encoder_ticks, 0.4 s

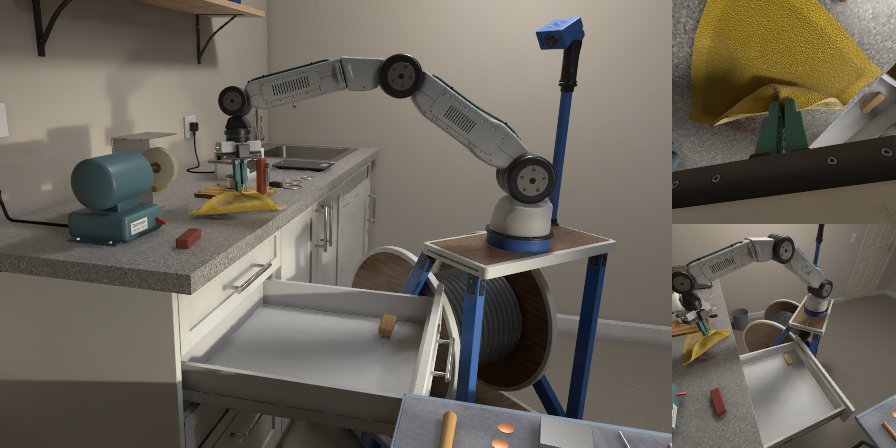R joints 122 49 57 7 78 59, -146 -690 360, 13 -1 -99, 4 100 0, 4. Camera 1260 -1240 657, -83 50 -26, 51 86 2
3435,2602,2695,2123,2937,2719,4

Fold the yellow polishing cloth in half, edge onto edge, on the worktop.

3465,2583,2730,2163,2920,2840,0
